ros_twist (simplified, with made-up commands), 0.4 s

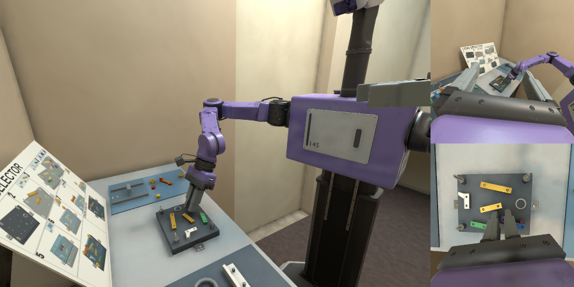R 527 -249 42, 44 0 -90, -1 -100 0, 15. L 446 145 402, 39 -92 -9, -92 -39 -3, 94. Base. Camera 822 230 429, -61 -73 -31, -76 65 -2

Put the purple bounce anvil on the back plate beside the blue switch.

right_twist: {linear: {x: 0.000, y: 0.000, z: -0.018}, angular: {x: 0.00, y: 0.00, z: 0.00}}
right_gripper: {position: 0.000}
left_twist: {linear: {x: 0.000, y: 0.000, z: 0.000}, angular: {x: 0.00, y: 0.00, z: 0.00}}
left_gripper: {position: 0.094}
cmd_vel: {linear: {x: 0.000, y: 0.000}, angular: {z: 0.000}}
